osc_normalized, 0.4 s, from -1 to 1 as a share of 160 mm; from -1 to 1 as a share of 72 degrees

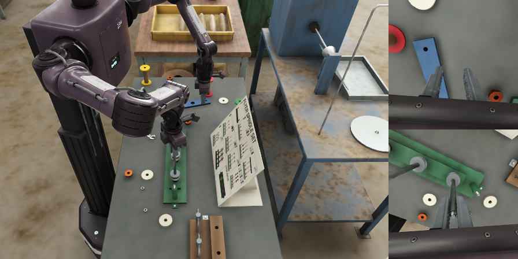R 352 -83 210, 0 0 -100, 73 -68 0, 11. L 342 405 71, 0 0 -100, 29 -96 0, 34. Base. Camera 621 -809 1124, -18 67 -72, 96 27 2

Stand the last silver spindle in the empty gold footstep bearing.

[-0.002, 0.008, 0.000, -0.005, -0.002, 0.000, 0.59, 0.000, 0.000, 0.000, 0.000, 0.000, 0.000, 0.39, 0.000, 0.000, 0.000]
